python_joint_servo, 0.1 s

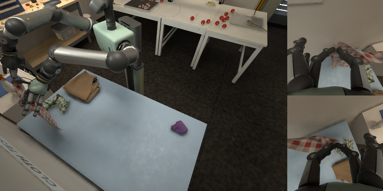R joints 131 -5 -123 48 -73 31 -125, 731 -26 1255, 47 -1 -88, -1 -100 1, 0, tips 0 -11 145, 23 80 144, 0 6 148, -23 80 144. L joints 131 39 -112 101 -59 -19 -121, 731 199 1252, 85 -1 -53, -1 -100 0, 1, tips 0 12 145, 23 -80 144, 0 -6 148, -23 -80 144. Torso joints 727. Base. Camera 552 879 1824, -41 -44 -80, -74 68 0
right.servo_j([2.286, -0.091, -2.139, 0.846, -1.269, 0.541, -2.183])
right.gripper.move(0.000)
right.move_thumb(0.000, -0.011, 0.145)
right.move_index(0.023, 0.080, 0.144)
right.move_middle(0.000, 0.006, 0.148)
right.move_ring(-0.023, 0.080, 0.144)
left.servo_j([2.280, 0.676, -1.958, 1.760, -1.034, -0.331, -2.112])
left.gripper.move(0.001)
left.move_thumb(0.000, 0.012, 0.145)
left.move_index(0.023, -0.080, 0.144)
left.move_middle(0.000, -0.006, 0.148)
left.move_ring(-0.023, -0.080, 0.144)
torso.move(0.727)
base.move(0.000, 0.000, 0.000)

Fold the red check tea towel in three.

right.servo_j([2.287, -0.092, -2.139, 0.847, -1.270, 0.539, -2.181])
right.move_thumb(0.000, -0.003, 0.142)
right.move_index(0.023, 0.079, 0.144)
right.move_middle(0.000, -0.007, 0.142)
left.servo_j([2.281, 0.680, -1.958, 1.768, -1.031, -0.341, -2.109])
left.gripper.move(0.000)
left.move_thumb(0.000, 0.004, 0.142)
left.move_index(0.023, -0.079, 0.144)
left.move_middle(0.000, 0.006, 0.142)
